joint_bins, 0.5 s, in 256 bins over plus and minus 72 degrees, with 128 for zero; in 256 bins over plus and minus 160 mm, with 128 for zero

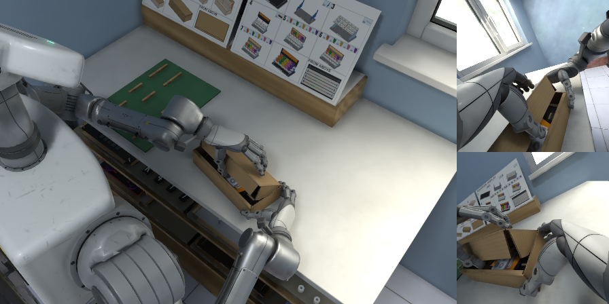R joints -6 12 -16 115 45 -43 36, 528 -81 816, 10 89 -45, 99 -11 2, 104, tips 9 -10 131, 24 122 128, 7 120 129, -11 120 127. L joints 29 39 -58 121 30 -40 31, 521 -13 880, 7 -40 -92, -60 72 -35, 92, tips 10 3 133, 25 -105 136, 7 -105 135, -11 -105 131. Torso joints 759. Base. Camera -24 -508 1854, 45 45 -77, 72 -69 1

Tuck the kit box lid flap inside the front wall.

128 128 128 128 128 128 128 247 128 128 128 128 128 128 128 128 128 128 128 128 136 125 122 129 126 110 129 194 128 127 128 128 128 128 128 128 128 128 128 128 128 128 128 128
